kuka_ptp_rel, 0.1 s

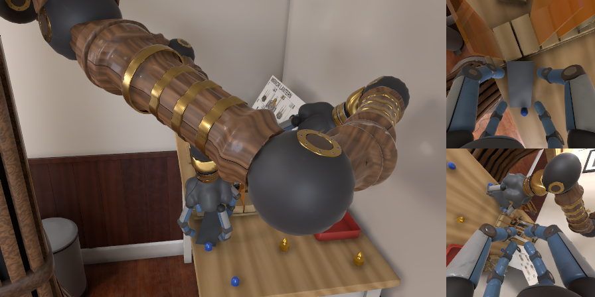R joints 87 76 -96 111 124 -80 -38, 493 -327 292, -17 75 -64, 59 60 54, 30, tips 0 -25 179, 24 0 179, 0 25 179, -24 0 179. L joints -10 69 -110 101 60 -90 -65, 388 -193 40, 18 16 -97, 98 -7 17, 99, tips 0 60 179, 59 0 179, 0 -59 179, -59 0 179. Torso joints 406. Camera -123 -893 694, 55 71 -44, 80 -60 3

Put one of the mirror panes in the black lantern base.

L: PTP_REL {A1 0.08, A2 -0.17, A3 -0.19, A4 -0.20, A5 -0.21, A6 0.22, A7 -0.12}
L: GRIP(99.5)
